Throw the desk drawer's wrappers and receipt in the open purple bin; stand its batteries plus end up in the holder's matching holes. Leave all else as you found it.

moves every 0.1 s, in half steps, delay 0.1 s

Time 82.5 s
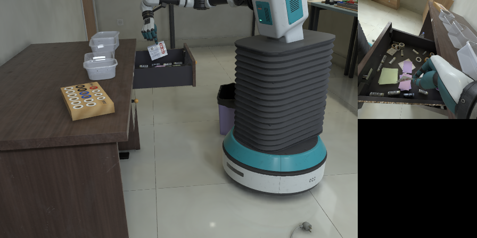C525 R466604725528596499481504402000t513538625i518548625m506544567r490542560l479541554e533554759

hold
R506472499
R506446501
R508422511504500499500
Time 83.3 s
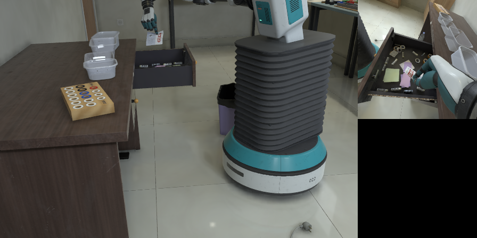C525 R468589734530595511482517403000t513538625i518549625m506544567r490542560l479541554e534546760

R528514589541496486500t503510497i501492497
R531534583536494483500t503511497i501491497
R537548578532494482500t503512496i501490496m500501499r500501499l500500499
R541560567524492481500t504513496i502489495m500501498r499501498l500501498
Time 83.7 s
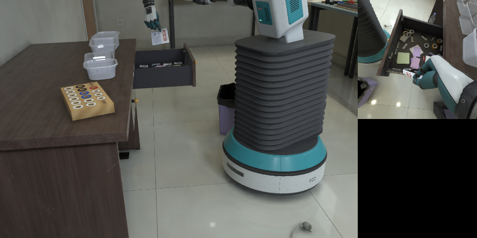C525 R472593749537587532487539409000t512539625i517549625m506544566r490542559l479541554e533549760

R545566563519490479500t504514496i502487495
R548570554515488478500t504515495i502486494m500500498r500501498
R551572550511490478500l500500499
R557570547509490479500
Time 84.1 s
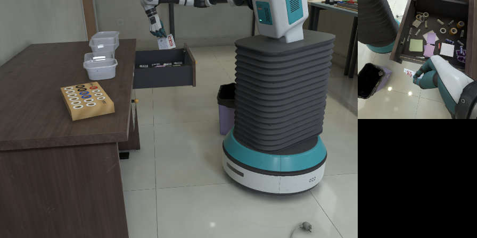C525 R481608763548575546501552414000t512542624i522546624m506545563r490543556l478542551e534555760

R560568544505490479500t504510497i497492496
R564566540503488479500
R568564539501488480500
R572562539499488480500t508500501i499499500
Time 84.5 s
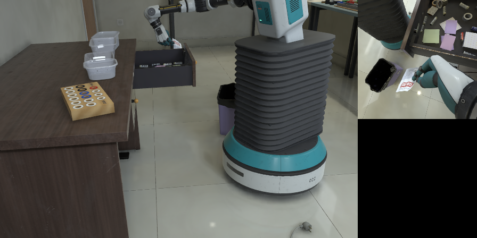C525 R491620771554567551513553416000t507549621i519542622m506545563r490543556l478542551e537559761

R574560537495488480500t508499501m500500502r500499501l501500501
R575560536493488481500r500499502l501499502
R575558534494488483500m500499503
R575556534494486485500r500499502l500499502
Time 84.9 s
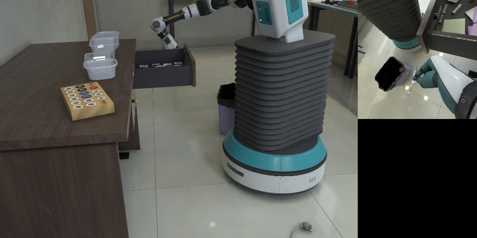C525 R504633779558561553527548416000t506549621i518542623m506545564r490542558l479541552e540564762

R579554534492486485500
R579554532490486487500m500500501
R581552532488486487500
R581552530488484489500
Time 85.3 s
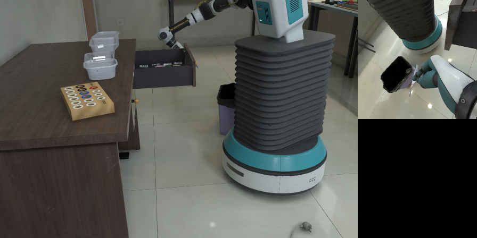C525 R519644785559558555539540417000t506548621i518542623m506544566r490541559l478540554e546569763

R583550529487484492500m500500501
R582552527487482494500
R582550527485480494500
R584550525485476494500
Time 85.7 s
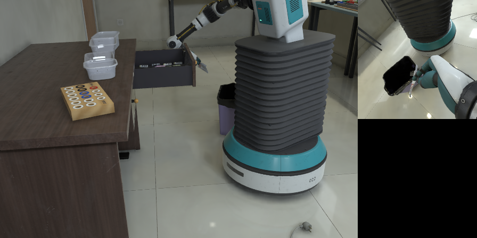C525 R536657792556560557552528419000t506548621i518542623m506544567r490541559l478540554e552573765

R586548525483472492500
R586548521481468494500
R585548517479464495500
R587548515477460495500
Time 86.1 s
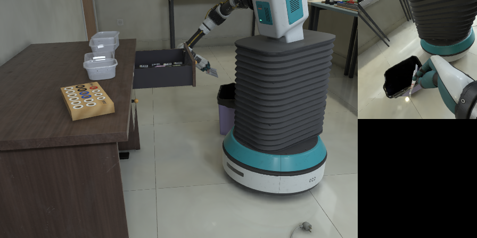C525 R552667797546565560569516429000t506548621i519542623m506544567r490541559l478540554e562576767

R588550512475456495500
R588548510473452496500
R590548506471448496500
R589546502469446498500
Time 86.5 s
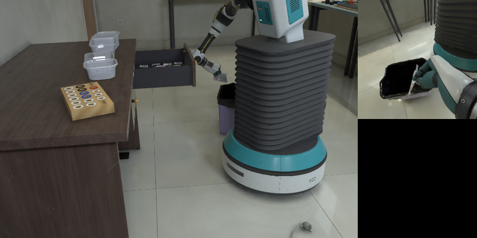C525 R568678799530575559588502453000t506548621i519542623m506544567r490541559l478540554e574578769

R587546498468444500500
R584546497466442501500
R584548493464442503500
R579552489464442505500
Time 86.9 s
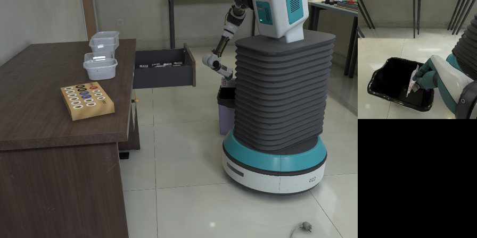C525 R584688798509587548599496489000t506547621i519542622m506544567r490541559l478540554e591579768

R571558488469446506500t509501501
R549572491479462507500t509502501i500497499m500500499r500501499l500501499
R525584495489480506500t509504500i500496498m500500498r499501498
R506586497t510505500i501495498m500500497l500501498
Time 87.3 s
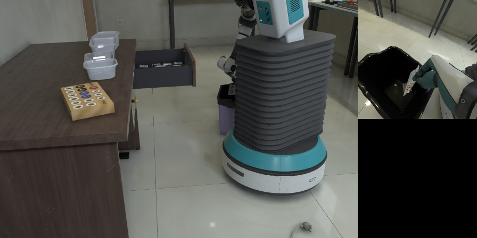C525 R594703796494594534599500517000t506547622i518541622m506544566r490542558l478541553e606588760

R500576498500498500500t510507499i501495498r500501498
R498556498t510508498i501496498m500501498
R500536498
R500516498l501500499
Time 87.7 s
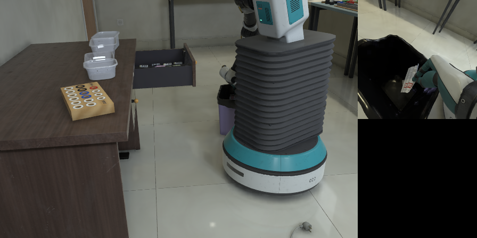C525 R594715796494594533598500518000t509549622i520539621m506545563r490543557l478541552e603602749

Rt506502499i499501500
Rt506498501i498503502m500499501l501500500
R500496500m500499502r500499501l500500502
Rt507499501r500499502l500499502
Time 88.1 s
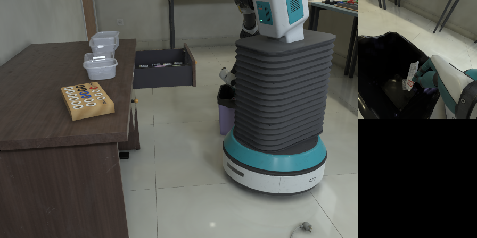C525 R594716796494594533598500518000t508549621i519539621m506545564r490543557l479541552e603603748

Rm500499502
hold
Rm500500502r500500501l501500501
hold
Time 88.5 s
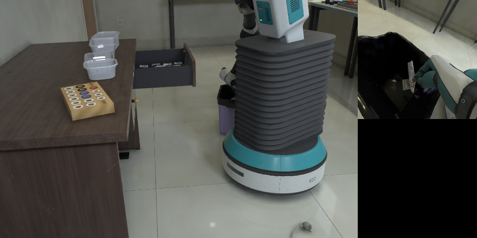C525 R594716796494594534598500518000t509547622i519539621m506544566r490542559l478540553e603603748

R498496498
R496498499
hold
hold
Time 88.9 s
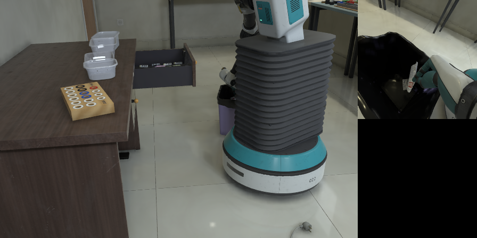C525 R593716796494594534598500518000t508547622i519539621m506544567r490542559l479541554e602603748

hold
hold
R500494500t507499501i499505502r500499501
Rt507490503i498515505m500499503r499500502l500500502
R500492500t507478503i497528505m500500505r499500502
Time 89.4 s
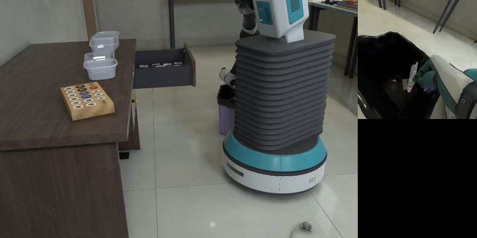C525 R593716796494594534598500518000t508546622i519541622m506544569r490542561l479541555e602603749

Rt506473503i496532505m500500506r500500502l501498503
R502494500t507474502i497530503r500500502l501498503
R502494500t502488500i499515499r500500502l500499503
R500492500t501497499i500506499m500500501r500500502
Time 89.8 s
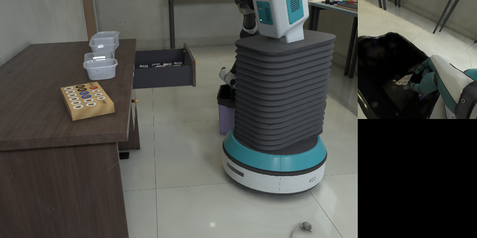C525 R593716796494594534598500518025t515519624i515574625m506544574r490542563l479539558e603602749

R500492498
Rr500499501l500500501
Rr500499501
hold
Rr500499501
hold
R490492499502508500500t500504500i500496500
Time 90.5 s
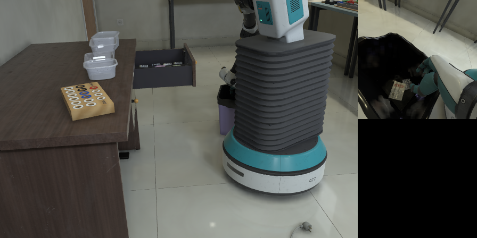C525 R593715796494594534598500518025t515520624i515575625m506544574r490540566l478539560e603602750

R472482502508522499500
R446468501514540498500i500496500
R423454500520556497500t499503500i499496500
R404438495524566497500t499502501i499496500
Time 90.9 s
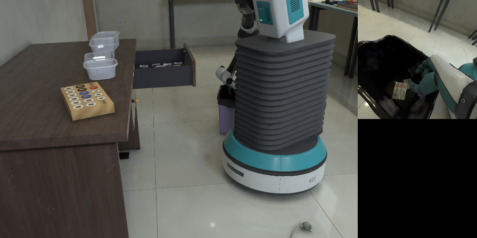C525 R587711796501592540600499500019t516523624i515571625m506544574r490540566l478539560e594601752

R392426492526572497500t500502501i500496500
R388418489524572497500t500499500i500499500
R387412485522568499500t501505499i501494499m500500499r500500499l501500499
R386408481520564499500t500501500i499500500m500499500r500500501l501500500
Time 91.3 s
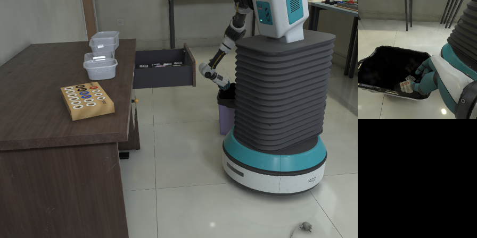C525 R567698795524584549589501455016t515525624i515567625m506544574r490540566l478539560e575597757

R388404477518560500500t500505499i500497499r500501500
R390402474518556500500t500508498i501493498m500500497r500501498l500501498
R393402472516550500500t500500501i500501500m500501500r500500501l500501500
R395400470514544500500t500497501m500500501r500499501l500500501
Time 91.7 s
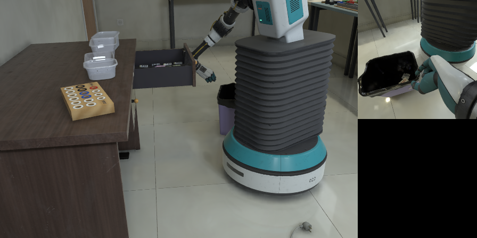C525 R543677790544577545562510422006t515532623i516561624m506544572r490541565l479540558e559589759

R397400467512538502500m500500502
R398398463512534502500
R400398461511532505500
R402394459509528507500
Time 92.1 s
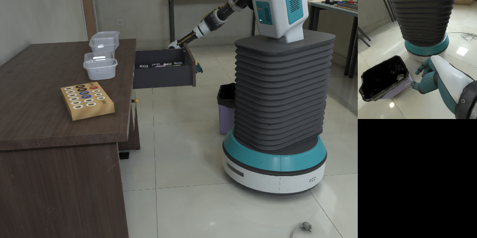C525 R522659783553575539541518411012t515528624i515566625m507544574r490540566l479539560e547580759

R406394458507526509500
R409394454505524509500
R409394452504522514500
R414392447500518516500
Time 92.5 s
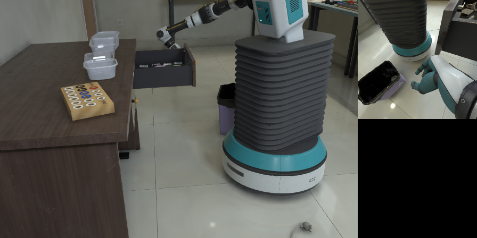C525 R506641775555576534527523406012t515528624i515566625m507544574r490540566l479539560e539569759

R420390444498516516500
R427390435492512517500
R433392424486508518500
R449406406478498519500
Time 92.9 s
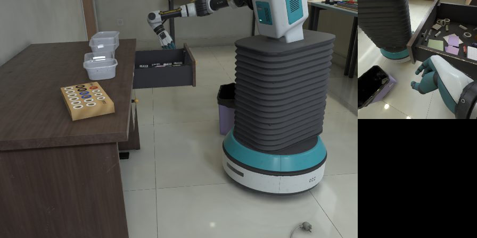C525 R487619762548584526514522403012t515528624i515566625m507544574r490540566l479539560e535560759

R467430387472486516500
R487460375465474513500
R502490365461462511500
R516516365459454514500
